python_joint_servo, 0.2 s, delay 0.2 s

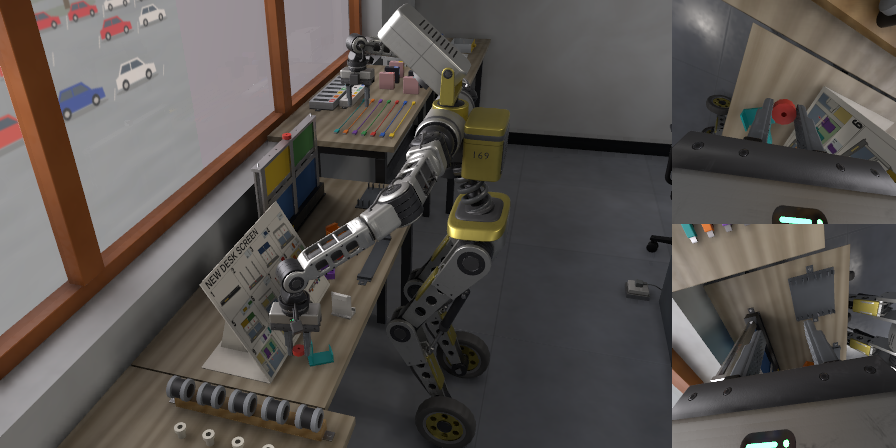R joints 117 60 -97 100 -73 104 -49, 420 -300 349, 0 0 -100, -100 -1 0, 52. L joints 70 93 -98 56 -73 68 -117, 245 711 96, 0 1 -100, 97 23 0, 29. Torso joints 379. Base. Camera -246 1697 1055, 31 -81 -50, -94 -34 -4
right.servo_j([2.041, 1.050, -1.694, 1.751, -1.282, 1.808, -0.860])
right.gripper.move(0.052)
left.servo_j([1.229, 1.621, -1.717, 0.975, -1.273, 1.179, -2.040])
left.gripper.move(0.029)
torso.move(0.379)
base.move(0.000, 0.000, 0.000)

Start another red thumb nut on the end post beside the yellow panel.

left.servo_j([1.309, 1.656, -1.497, 1.273, -1.519, 1.408, -1.140])
left.gripper.move(0.020)
